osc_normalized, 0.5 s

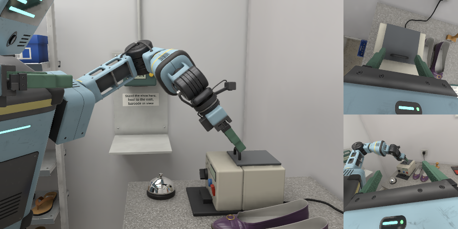R 354 -4 379, 34 94 -7, 94 -34 2, 110. L 525 465 175, 50 36 -79, 58 -82 0, 78. Camera 849 -407 433, -51 84 -19, 85 52 0

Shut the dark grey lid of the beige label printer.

[0.000, 0.000, 0.000, 0.000, 0.000, 0.000, -1.00, -0.169, -0.123, 0.469, 0.000, 0.000, 0.000, -1.00]
